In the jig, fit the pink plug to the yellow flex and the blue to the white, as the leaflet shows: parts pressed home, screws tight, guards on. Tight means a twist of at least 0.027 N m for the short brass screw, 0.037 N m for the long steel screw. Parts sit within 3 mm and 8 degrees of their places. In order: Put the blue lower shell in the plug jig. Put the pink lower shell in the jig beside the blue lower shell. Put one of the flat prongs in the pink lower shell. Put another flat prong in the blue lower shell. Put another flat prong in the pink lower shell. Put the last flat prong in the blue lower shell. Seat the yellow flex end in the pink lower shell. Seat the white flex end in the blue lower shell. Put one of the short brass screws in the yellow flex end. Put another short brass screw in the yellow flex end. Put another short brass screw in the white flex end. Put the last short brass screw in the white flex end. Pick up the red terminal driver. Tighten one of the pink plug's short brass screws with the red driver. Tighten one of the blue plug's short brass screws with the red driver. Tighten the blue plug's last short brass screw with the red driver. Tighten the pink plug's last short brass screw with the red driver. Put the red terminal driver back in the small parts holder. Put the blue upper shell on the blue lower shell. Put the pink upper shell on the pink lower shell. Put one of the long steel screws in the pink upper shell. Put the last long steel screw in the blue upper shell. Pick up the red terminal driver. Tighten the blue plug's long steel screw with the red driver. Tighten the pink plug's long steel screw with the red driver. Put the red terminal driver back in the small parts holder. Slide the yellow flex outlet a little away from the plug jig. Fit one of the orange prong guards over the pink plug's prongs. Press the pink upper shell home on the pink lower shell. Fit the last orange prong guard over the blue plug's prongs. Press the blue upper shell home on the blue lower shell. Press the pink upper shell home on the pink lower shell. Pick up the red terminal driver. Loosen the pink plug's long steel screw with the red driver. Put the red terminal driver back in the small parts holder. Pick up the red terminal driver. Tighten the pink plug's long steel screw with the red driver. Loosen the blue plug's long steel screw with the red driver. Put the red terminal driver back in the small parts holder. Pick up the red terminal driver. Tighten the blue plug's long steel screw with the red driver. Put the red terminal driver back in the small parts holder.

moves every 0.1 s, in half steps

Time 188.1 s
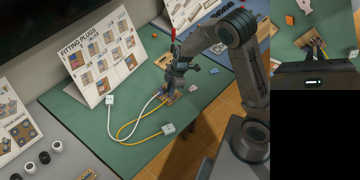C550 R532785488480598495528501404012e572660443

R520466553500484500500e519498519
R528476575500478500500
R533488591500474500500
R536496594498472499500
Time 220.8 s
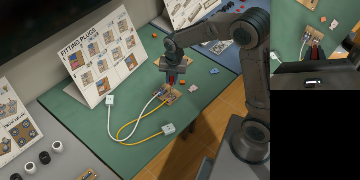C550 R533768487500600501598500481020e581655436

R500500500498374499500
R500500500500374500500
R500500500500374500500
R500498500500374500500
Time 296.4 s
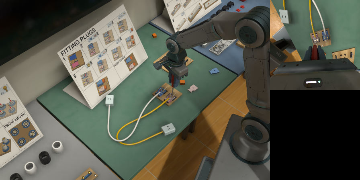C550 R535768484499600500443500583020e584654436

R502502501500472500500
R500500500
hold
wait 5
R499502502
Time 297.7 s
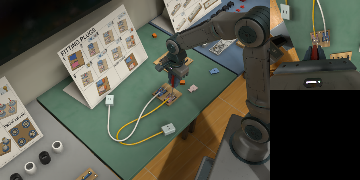C550 R535769484499600501434499576020e584654437

R504502495
R503502499
R497502503498502499500
R497504501499510497500
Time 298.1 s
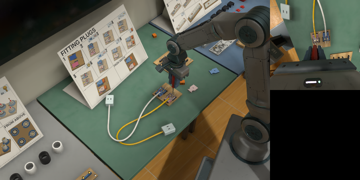C550 R536769484499600500435499576020e584654437

R500502500500516500500
R501502498502514501500
R500502500
R500502500
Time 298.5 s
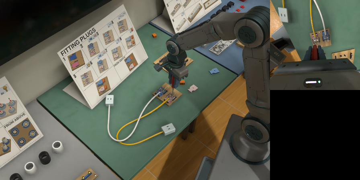C550 R536769484500600501442499581020e584654436

hold
R502502501500508500500
R500502500500546500500
R500502500500590500500
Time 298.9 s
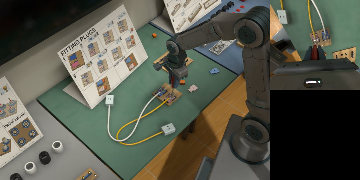C550 R536769484499600501452499588020e584654436

R500502500500614500500
R499502502500620500500
R501502503500622500500
R502502501500622500500
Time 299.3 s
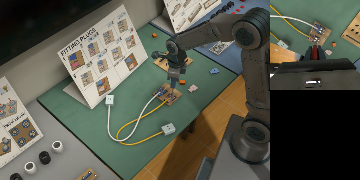C550 R536769484500600501521499598020e582654435

R502502501500620500500
R500502500500620500500
R500502500500620500500e482504486
R502502501500620500500
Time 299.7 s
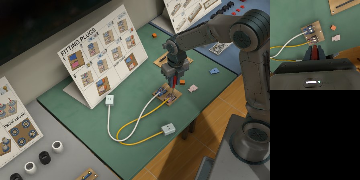C550 R536769485500600501592500539020e579654432

R502502501500620500500
R502502501500622500500
R500502500500622500500
R500502500500620500500
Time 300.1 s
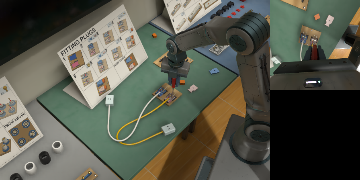C550 R536769485500600501594501466020e577655430

R501502498500620500500
R501502498500610500500
R501498498500564500500
R500494500500506500500
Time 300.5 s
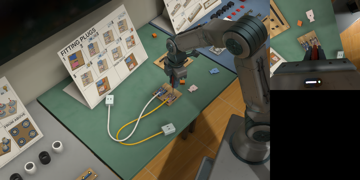C550 R536769484500600501541501409020e574655427

R500492500500442500500
R500494500500398500500
R499498502500378500500
R499500502498376499500
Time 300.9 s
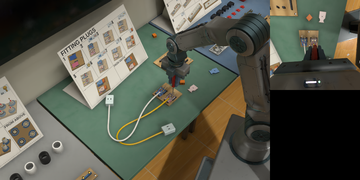C550 R536768484500600501578501438020e577654429

R500500500498374499500
R500500500500374500500
R500498500500374500500
R500498500500374500500
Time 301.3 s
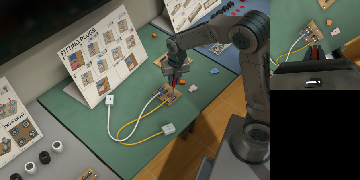C550 R536768485500600501598500522020e580654432

R499500502500374500500
R500500500500374500500
R498500499500374500500
R498500499500374500500
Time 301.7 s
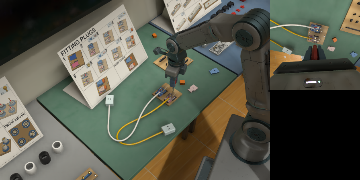C550 R536768485500600501534500594020e582654434

R498502499500374500500
R500502500500382500500
R500504500500422500500
R500504500
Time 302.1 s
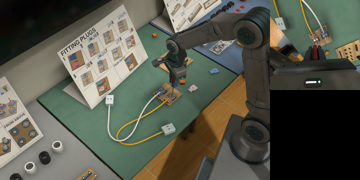C550 R536768485499600501459499591020e583654436

R501504496
R504502495
R501504496500510500500
R500504500500518500500
